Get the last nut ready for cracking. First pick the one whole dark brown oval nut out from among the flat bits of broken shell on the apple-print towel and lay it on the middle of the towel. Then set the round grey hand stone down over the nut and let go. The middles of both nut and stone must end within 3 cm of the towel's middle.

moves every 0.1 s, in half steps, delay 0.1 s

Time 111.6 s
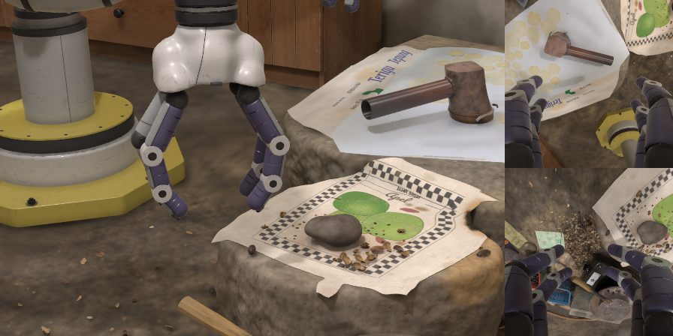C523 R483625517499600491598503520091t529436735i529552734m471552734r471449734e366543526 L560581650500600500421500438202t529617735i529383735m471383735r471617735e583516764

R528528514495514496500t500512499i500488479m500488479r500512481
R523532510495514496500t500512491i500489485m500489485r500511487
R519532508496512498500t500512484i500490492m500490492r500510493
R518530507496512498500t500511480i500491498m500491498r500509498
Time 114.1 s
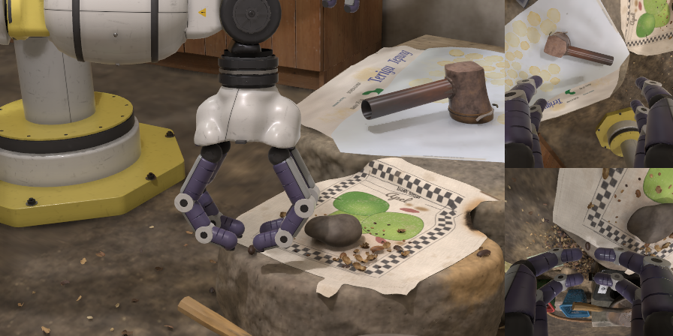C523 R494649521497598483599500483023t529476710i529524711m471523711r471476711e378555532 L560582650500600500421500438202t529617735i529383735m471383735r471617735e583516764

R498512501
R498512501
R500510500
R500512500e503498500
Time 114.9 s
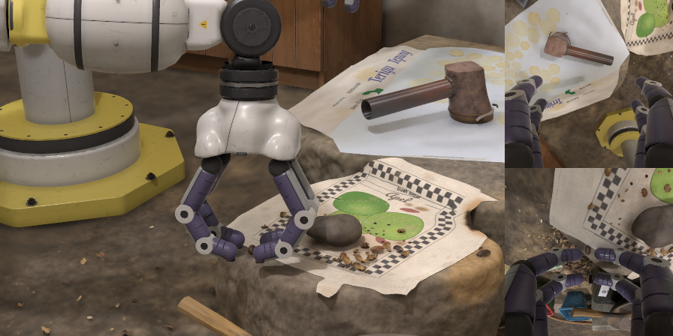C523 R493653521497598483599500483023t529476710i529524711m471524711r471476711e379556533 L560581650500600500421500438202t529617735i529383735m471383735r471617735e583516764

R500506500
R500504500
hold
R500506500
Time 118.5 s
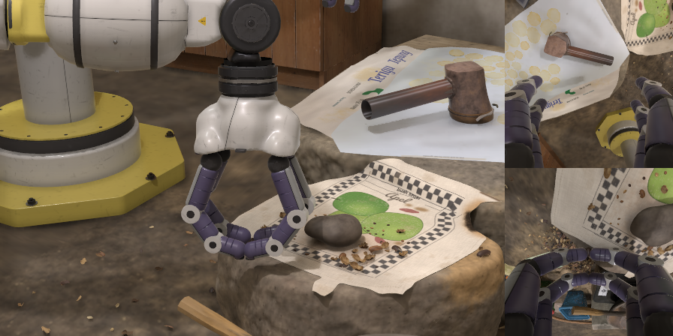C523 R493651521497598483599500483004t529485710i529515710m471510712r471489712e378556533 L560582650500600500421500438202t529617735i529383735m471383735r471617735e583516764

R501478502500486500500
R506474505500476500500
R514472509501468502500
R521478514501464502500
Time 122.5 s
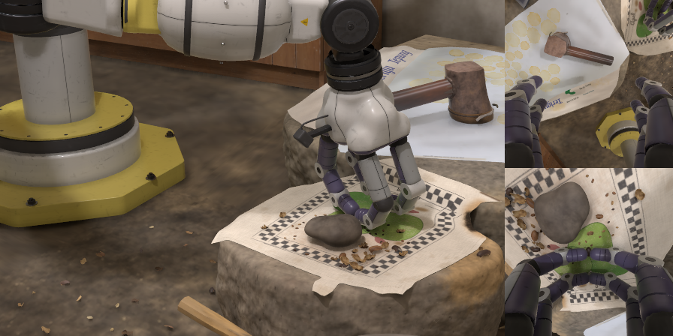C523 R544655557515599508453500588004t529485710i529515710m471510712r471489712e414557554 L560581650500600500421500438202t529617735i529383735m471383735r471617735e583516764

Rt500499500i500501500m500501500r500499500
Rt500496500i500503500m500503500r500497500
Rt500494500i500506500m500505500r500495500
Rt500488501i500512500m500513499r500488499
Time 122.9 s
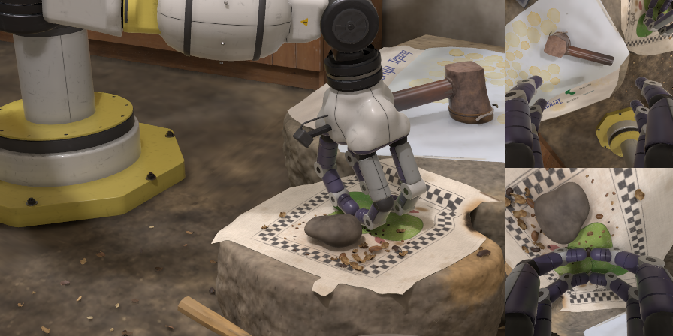C523 R544655557515599508453500588008t529483710i529516710m471512712r471487712e414557554 L560582650500600500421500438202t529617735i529383735m471383735r471617735e583516764

Rt500494500i500507500m500511499
hold
hold
Rt500501500i500499500
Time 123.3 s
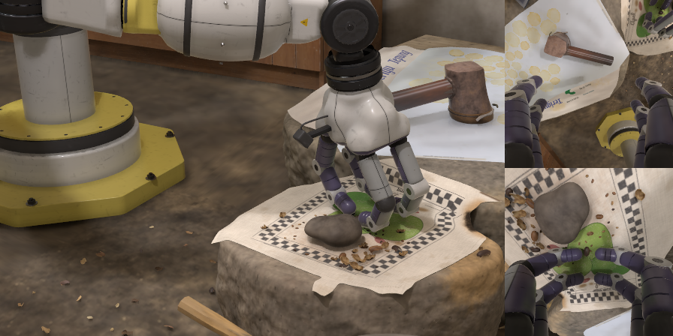C523 R544655557515599508453500588024t529476710i529525710m471524711r471476711e414557554 L560581650500600500421500438202t529617735i529383735m471383735r471617735e583516764

R500498500
R500490500
R500480500e499482496
R500462500
R500448500
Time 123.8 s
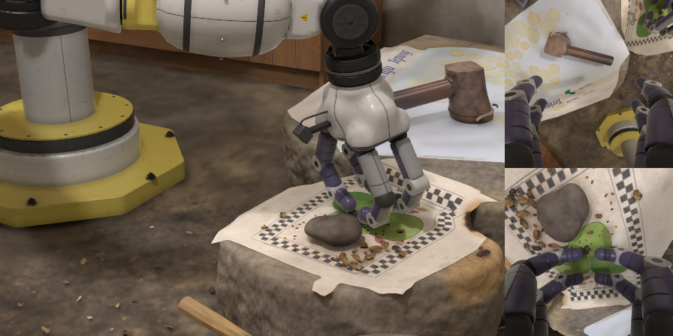C523 R544652556515599508453500588022t529476710i529524710m471524711r471476711e414556554 L560581650500600500421500438202t529617735i529383735m471383735r471617735e583516764

R500438500
R502438499
R501444502
R500458500
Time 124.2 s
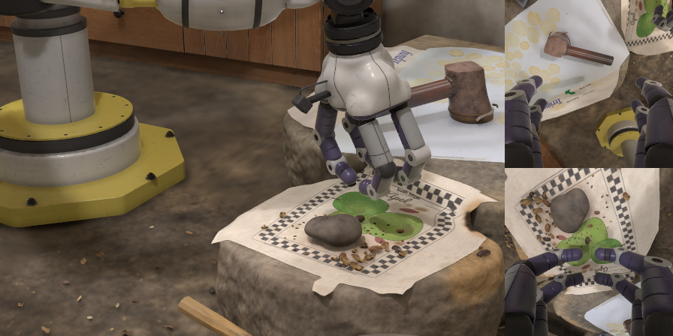C523 R544639556516598508453500588022t529476710i529524710m471524711r471476711e413550551 L560582650500600500421500438202t529617735i529383735m471383735r471617735e583516764

R500478500
hold
hold
hold
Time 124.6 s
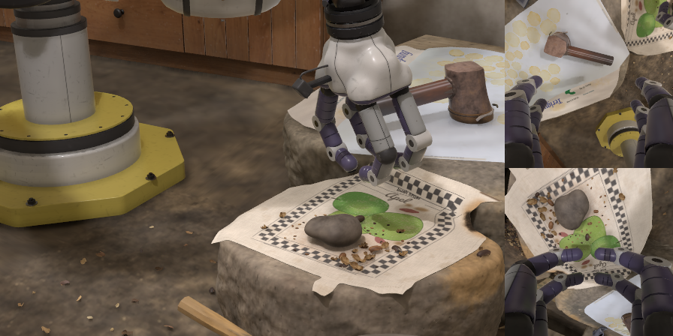C523 R544635557515599508453500588022t529476710i529524710m471524711r471476711e413547551 L560582650500600500421500438202t529617735i529383735m471383735r471617735e582516764

Rt500500501i500501501
Rt500489510i500511510m500511509r500490509
Rt500462523i500539524m500539523r500461523
Rt500432525i500566525m500566525r500434525
Rt500427514i500577514m500578514r500422514
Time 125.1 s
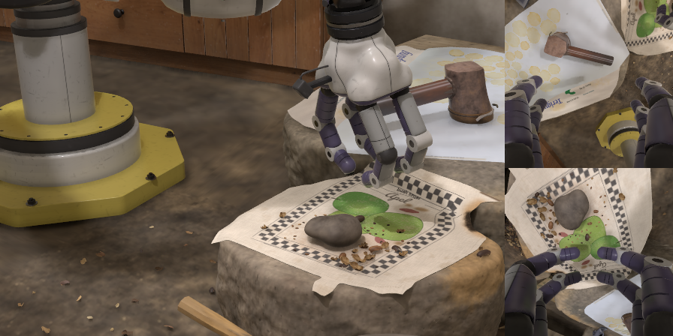C523 R544635557515599508453500588048t529463722i529536722m471536721r471464722e413547551 L560581650500600500421500438202t529617735i529383735m471383735r471617735e582516764

Ri500552502m500552502r500448502
Rt500472496i500530496m500530496r500470496
hold
Rm500506499
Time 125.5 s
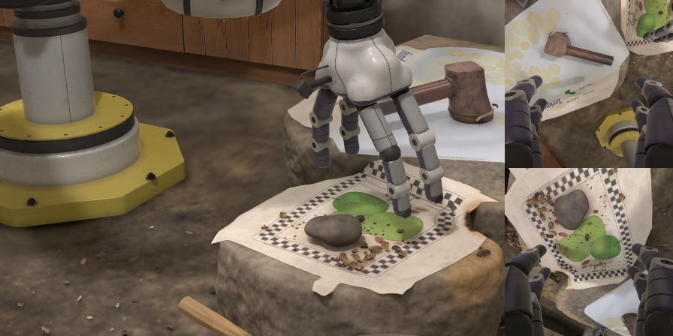C523 R544635557515599508453500588196t529390736i529611736m471611736r471389736e413547551 L560581650500600500421500438202t529617735i529383735m471383735r471617735e582516764

Rt500496500
Rt500499500r500499500
R498500497500504500500t500516500i500490500m500489500r500510500
R492500489500516503500t500514500i500488500m500488500r500513500e492492493
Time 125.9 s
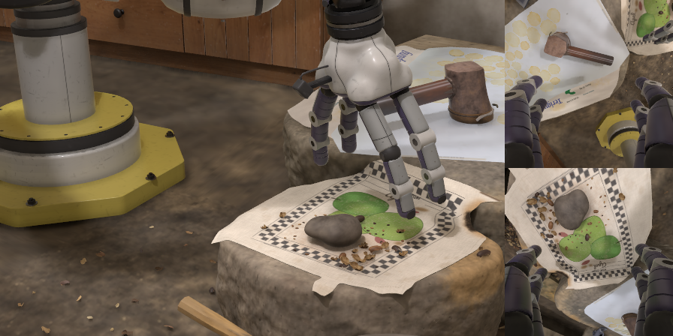C523 R544635557515599508453500588202t529381734i529616734m471617734r471384734e413547551 L560581650500600500421500438202t529617735i529383735m471383735r471617735e582516764

R483502480500526503500t500511500i500488500m500489500r500512500e485492486
R477504472500530503500t500505500i500489500m500489500r500511500e480496483
R472504469501530502500t500505500i500489500m500489500r500512500e476500481
R473504468502530503500t500505500i500489500m500489500r500512500
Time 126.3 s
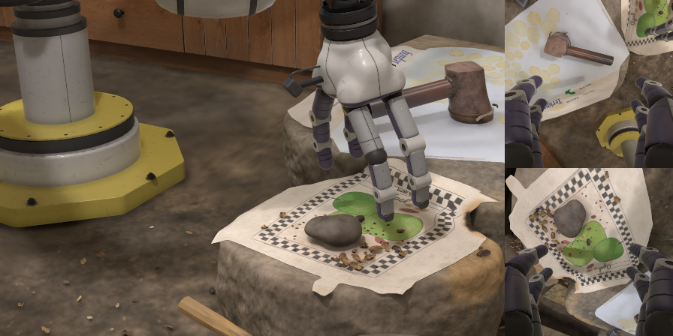C523 R541636553515599505468500595179t529397735i529602735m471603735r471398735e411546549 L560581650500600500421500438202t529617735i529383735m471383735r471617735e583516764

R473504468501530504500t500506500i500489500m500489500r500511500
R474504469501530504500t500507500i500488500m500489500r500512500
R475504474500530503500t500508500i500488500m500489500r500512500
R478504474500528503500t500508500i500488500m500489500r500512500
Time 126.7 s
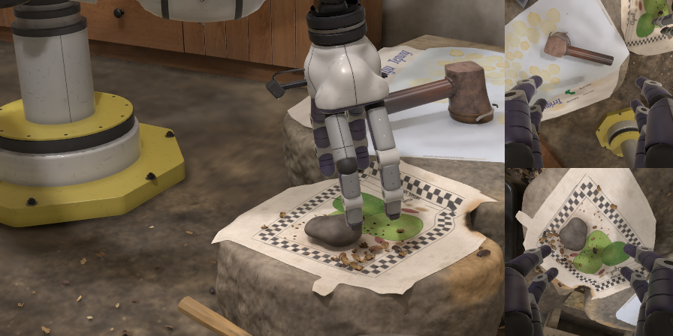C523 R535637546514599503490499599157t529406735i529588735m471588735r471413735e406546545 L560582650500600500421500438202t529617735i529383735m471383735r471617735e583516764

R480502477500528503500t500509500i500488500m500488500r500512500
R482504479501530504500t500509500i500488500m500488500r500512500
R484502482501530504500t500509500i500488500m500488500r500512500e498492497
R485502484499530506500t500510500i500488500m500488500r500512500
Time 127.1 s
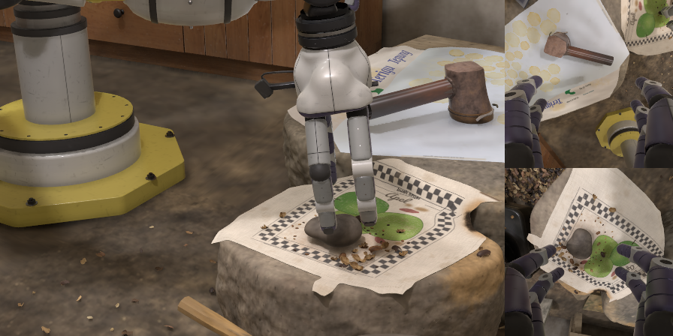C523 R531637541512599500512499599131t529416735i529573735m471574735r471428735e403547543 L560581650500600500421500438202t529617735i529383735m471383735r471617735e583516764

R486502485498530504500t500510500i500488500m500488500r500512500
R489502488500528503500t500510500i500488500m500488500r500512500
R493502490500524503500t500510500i500488500m500488500r500512500
R496500491500514503500t500511500i500489500m500488500r500510500
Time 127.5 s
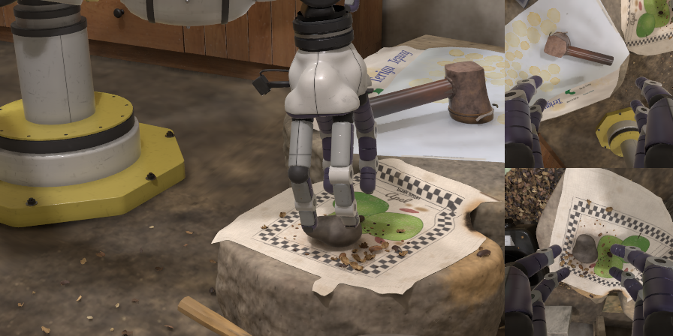C523 R528638538510600497534500594105t529429735i529559735m471560735r471442735e402546543 L560581650500600500421500438202t529617735i529383735m471383735r471617735e583516764

R496500495500506503500t500512500i500495500m500495500r500505500
Rt500512500i500496500m500495500r500503500
R500500500500500500500t500512500m500497500r500502500
Rt500501499i500495499m500495499r500505499
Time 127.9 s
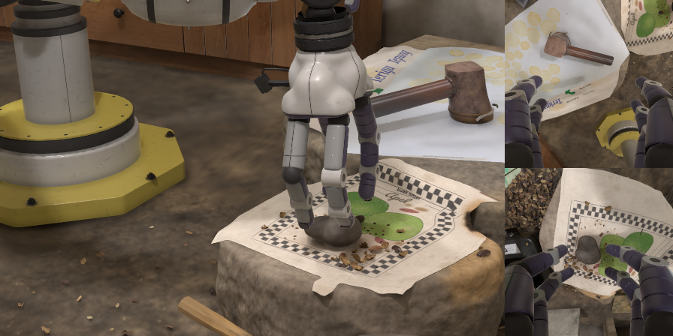C523 R527638537508600497541500591081t529443735i529550735m471551735r471450735e403546543 L560581650500600500421500438202t529617735i529383735m471383735r471617735e582516764

R499500498t500503500i500499500m500498500r500501500
Rt500503500i500497500m500497500r500503500
Rt500502500i500502500m500501500r500498500
R501508502t500503500
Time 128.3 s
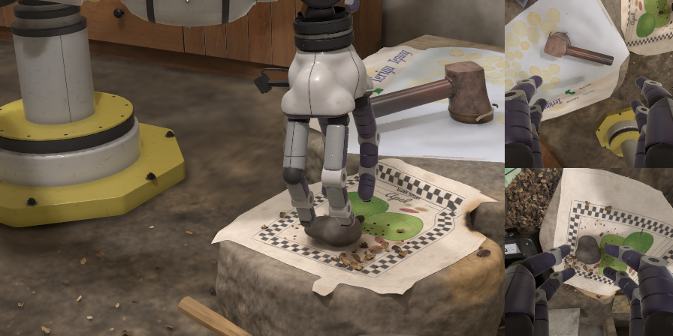C523 R527638536508600497541500591073t529449735i529547734m471547735r471453734e403546543 L560581650500600500421500438202t529617735i529383735m471383735r471617735e583516764

R503518500i500502500m500502500
R502530499r500499500
R502534499
R500534500
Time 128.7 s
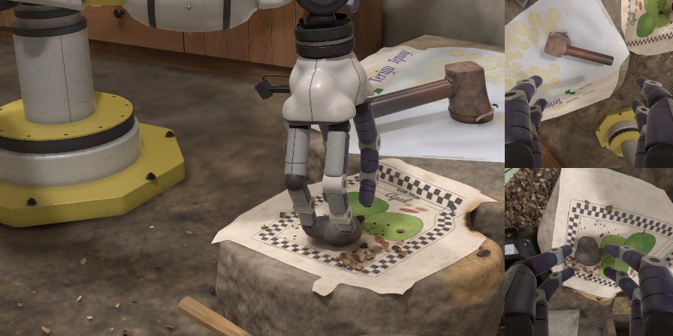C523 R527641536508600497540500591071t529452735i529548734m471548734r471452734e403548544 L560582650500600500421500438202t529617735i529383735m471383735r471617735e583516764

R501528502e501508502
R500522500
R500514500
R500508500
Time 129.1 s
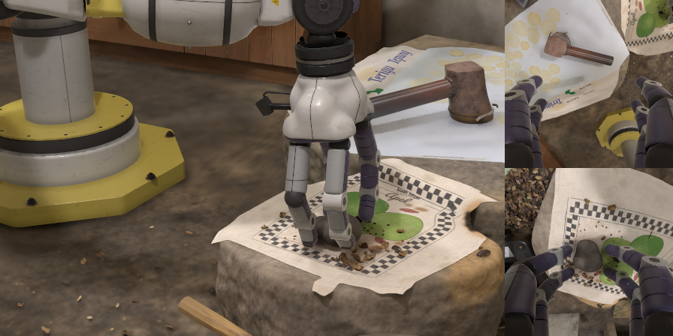C523 R528647536508600497540500591071t529452735i529548734m471548734r471452734e404550545 L560581650500600500421500438202t529617735i529383735m471383735r471617735e583516764

hold
hold
Rt500505500i500495500m500495500r500505500
R500502500
Rt500505500m500495500
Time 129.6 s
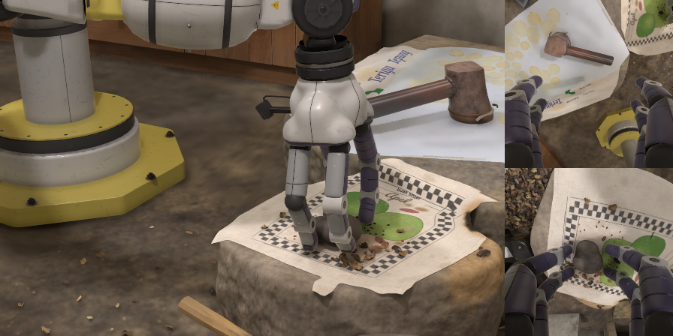C523 R528648536508600496540500591069t529453735i529548734m471547734r471452734e404551545 L560581650500600500421500438202t529617735i529383735m471383735r471617735e583516764

Rt500505500i500495500m500495500r500504500
Rt500505500i500495500m500495500r500504500
Rt500501500m500495500r500504500
Ri500495500m500495500r500504500
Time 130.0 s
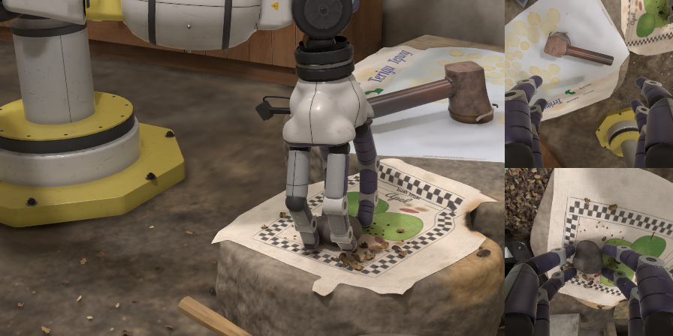C523 R527648536508600496540500591057t529459735i529541734m471541734r471458734e404551545 L560581650500600500421500438202t529617735i529383735m471383735r471617735e583516764

Ri500496500m500501500r500504500
Ri500496500m500501500r500504500
Ri500501500r500504500
Ri500501500r500504501
